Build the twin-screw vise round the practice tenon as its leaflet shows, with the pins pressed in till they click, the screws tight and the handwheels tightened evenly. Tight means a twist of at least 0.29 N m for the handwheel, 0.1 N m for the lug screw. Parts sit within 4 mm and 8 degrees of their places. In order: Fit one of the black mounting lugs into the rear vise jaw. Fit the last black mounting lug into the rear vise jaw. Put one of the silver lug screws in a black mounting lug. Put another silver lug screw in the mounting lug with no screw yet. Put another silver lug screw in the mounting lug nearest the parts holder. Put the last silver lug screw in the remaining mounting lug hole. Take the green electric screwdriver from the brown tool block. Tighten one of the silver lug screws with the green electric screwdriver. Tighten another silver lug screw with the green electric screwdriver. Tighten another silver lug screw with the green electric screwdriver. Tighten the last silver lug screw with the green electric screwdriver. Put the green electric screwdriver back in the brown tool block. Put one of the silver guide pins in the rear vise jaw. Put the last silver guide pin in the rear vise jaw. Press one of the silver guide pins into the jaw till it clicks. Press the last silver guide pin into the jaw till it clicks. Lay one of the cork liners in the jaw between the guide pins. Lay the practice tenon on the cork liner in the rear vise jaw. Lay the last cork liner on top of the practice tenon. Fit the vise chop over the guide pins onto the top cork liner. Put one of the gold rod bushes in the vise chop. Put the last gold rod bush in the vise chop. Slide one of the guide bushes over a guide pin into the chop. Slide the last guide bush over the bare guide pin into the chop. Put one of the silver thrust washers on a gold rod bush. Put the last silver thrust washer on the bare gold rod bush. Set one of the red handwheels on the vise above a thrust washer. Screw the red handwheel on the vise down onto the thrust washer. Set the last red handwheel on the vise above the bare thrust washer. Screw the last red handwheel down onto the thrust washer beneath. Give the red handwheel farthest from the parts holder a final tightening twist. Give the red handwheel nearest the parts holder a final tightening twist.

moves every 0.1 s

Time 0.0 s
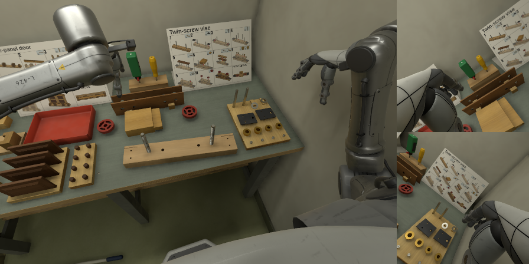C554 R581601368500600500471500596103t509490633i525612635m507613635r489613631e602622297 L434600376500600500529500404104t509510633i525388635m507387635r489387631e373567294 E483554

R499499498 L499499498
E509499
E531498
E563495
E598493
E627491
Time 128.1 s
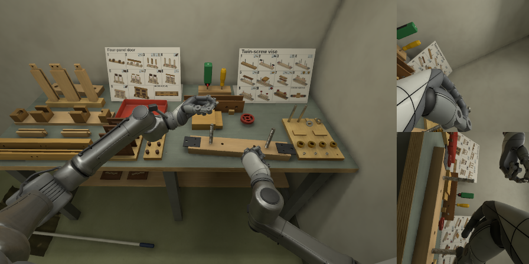C546 R554648361560545566439474574008t517533623i518569624m506547580r489543571e603633252 L510601379592475470469500405000t519454623i519440624m507453572r489456565e396618306 E511546

R499482501
R497475508498498502500
R495474517496495505500
R491476529494492509500e507482533
R486479537492490512500e507478539
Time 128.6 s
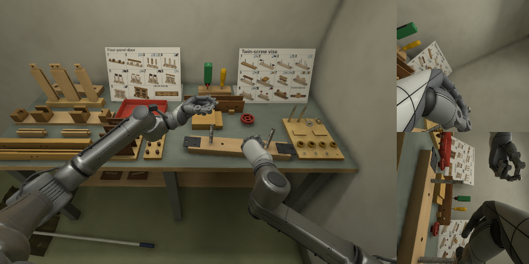C546 R551638368553552567436473572008t517533623i518569624m506547580r489543571e605629260 L510601380592475470469500405000t519454623i519440624m507453572r489456565e396618306 E511546

R482477540492488513500e506474542
R480473538492487514500e506472541
R477467533493487514500e506468541
R475462529493487514500
R473458525494487513500
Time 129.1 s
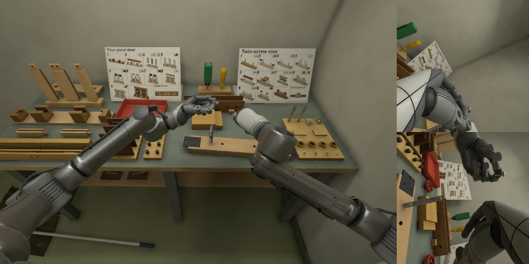C546 R539625386525570567428467561008t517533623i518569624m506547580r489543571e608614280 L509601379592475470469500405000t519454623i519440624m507453572r489456565e396618305 E511546

R471455521494486513500
R470453514493486511500
R470451509493486509500
R469451503493487507500
R469451497493487506500
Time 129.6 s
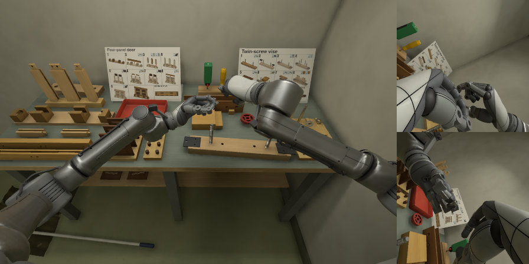C546 R523602393498579561422461548008t517533623i518569624m506547580r489543571e609593297 L509601379592475470469500405000t519454623i519440624m507453572r489456565e396618305 E511546

R470452489492486502500
R472453483491486499500
R476457476489487495500
R481463470489488491500
R488472468490489488500
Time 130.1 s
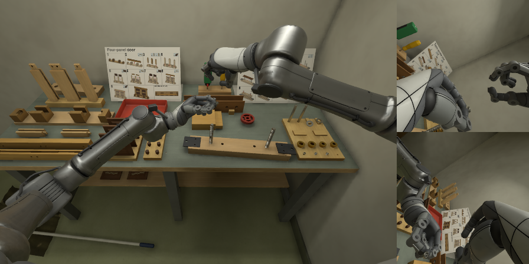C546 R509581384490588546411471535008t517533623i518569624m506547580r489543571e609565308 L509601379592475470469500405000t519454623i519440624m507453572r489456565e396618305 E511546

R496481470491491487500
R501491477492494488500
R503499485494496490500
R503510497
R503519507498499498500 L501499499
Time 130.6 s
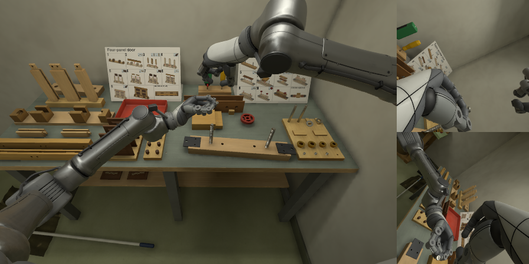C546 R509578375502593536404491528008t517533623i518569624m506547580r489543571e608551311 L510601379592475470469500405000t519454623i519440624m507453572r489456565e396618305 E511546

R503524512e495511503
R502523512e496511502
R501519510
R500515507
R501508504
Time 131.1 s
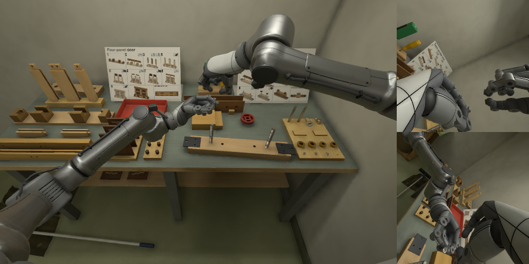C546 R509588380502594534404492528008t517533623i518569624m506547580r489543571e606556311 L510601379592475470469500405000t519454623i519440624m507453572r489456565e396618305 E511546

hold
R501499499
hold
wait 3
R501499498 Lt502496498m500500501
hold
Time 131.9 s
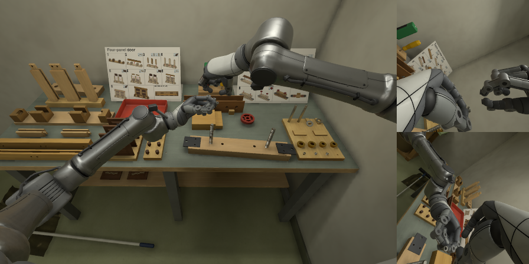C546 R510590381502594534404492528008t517533623i518569624m506547580r489543571e606557311 L510601379592475470469500405000t519454623i519440624m507453572r489456565e396618305 E511546

hold
hold
L501500498499500498500
L501500498498500495500
L501501498497500492500
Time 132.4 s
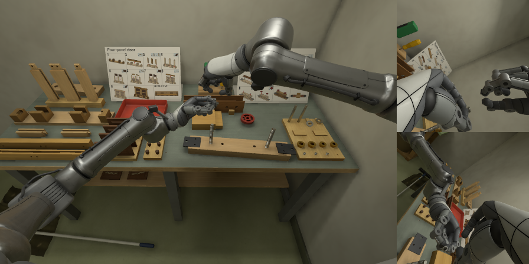C546 R510590381502594534404492528008t517533623i518569624m506547580r489543571e606557311 L510601379591472471469499405000t519454622i519440624m507453573r489456565e398621304 E511546

L501500499497500491500
L502501498497500491500
L502501498497500492500
L502501498497500493500
L501500498498500495500
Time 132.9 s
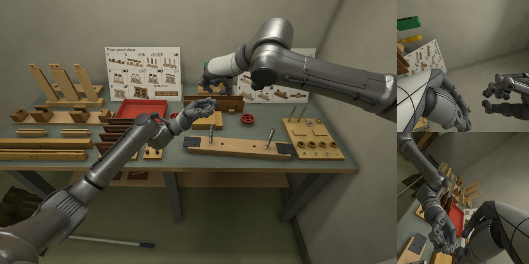C546 R510590381502594534404492528008t517533623i518569624m506547580r489543571e606557311 L510601379586457472469499405000t519454622i519440624m507453573r489456565e407630298 E511546

hold
hold
hold
R502505497t500501500i500499500
R503511495
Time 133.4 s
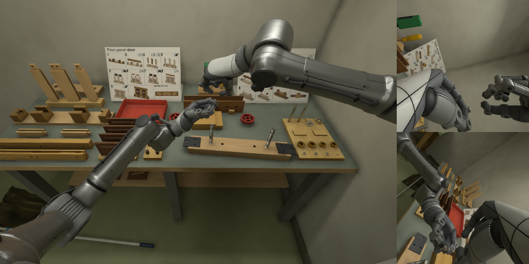C546 R510590381502594535404492528008t517533623i518569624m506547580r489543571e606557311 L510601379585455473469498405000t519454622i519440624m507453573r489456565e408631297 E511546

R504515494
R503514494
R502513496
R501510497
R500509498
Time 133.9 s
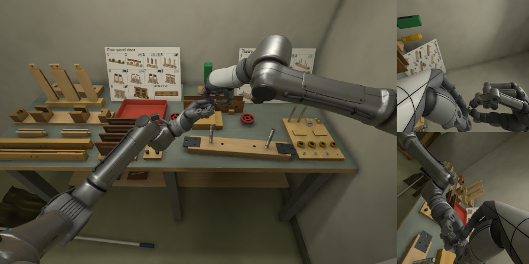C546 R511598379502594534404492528007t517534623i518568624m506547580r489543571e608562310 L510601379585455473469498405000t519454622i519440624m507453573r489456565e408631297 E511546

R500508498
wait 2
Ri500499500
hold
Rt500503500i500498500
Rt501506500i501494500
hold
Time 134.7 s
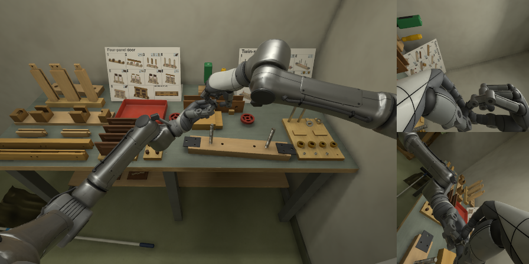C546 R511600379502594535404492528004t517536623i518567624m506547580r489543571e608563309 L510601379585455473469498405000t519454622i519440624m507453573r489456565e408631297 E511546

Rt501506499i501494499
Rt501506500i501493499
Rt501502500i501493499 Lt502496498i501504498
Rt500499500i500495499 Lt502495498
Rt500503499i500494497m500500499r500500499 Lt502495498i501505498m500500499r500499499
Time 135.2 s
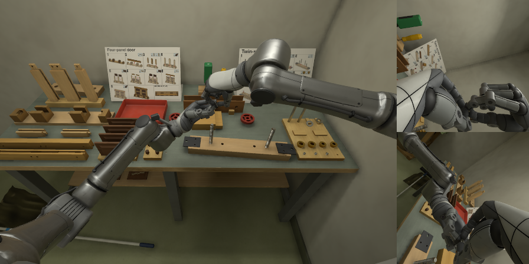C546 R511599379502594535404492528000t518541623i519565626m506547580r489543571e608563309 L510601379585455473469498405000t519455622i519440624m507453573r489456565e408631297 E511546

R501501499t501504498m500500497r500500497 Lt502494498
Rt501505498i501494497m500500497 Lt502494498m500499498r500499498
Rt500504499m500500497r500500497 Lt502494497m500499498
Rm500500497r500501497 Lt502494497r500500498
Lt502494497m500500499
